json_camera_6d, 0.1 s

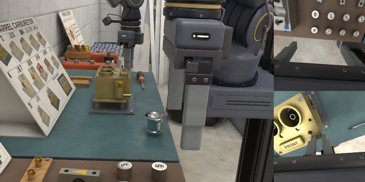R -29 -89 1048, -5 95 30, 30 -27 91, 14. L 55 32 377, -4 95 30, -3 -30 95, 110. Base. Camera 1128, 5 -95 -30
{"right": {"position": [-0.029, -0.089, 1.048], "rotation": [-0.952, -0.134, 0.276, 0.303, -0.269, 0.914], "gripper": 0.014}, "left": {"position": [0.055, 0.032, 0.377], "rotation": [-0.999, -0.035, -0.037, -0.025, -0.298, 0.954], "gripper": 0.110}, "base": [0.000, 0.000, 0.000]}

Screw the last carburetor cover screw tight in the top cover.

{"right": {"position": [-0.029, -0.089, 1.048], "rotation": [-0.987, 0.001, -0.160, -0.153, -0.300, 0.941], "gripper": 0.014}, "left": {"position": [0.055, 0.032, 0.377], "rotation": [-0.999, -0.035, -0.037, -0.025, -0.297, 0.955], "gripper": 0.110}, "base": [0.000, 0.000, 0.000]}
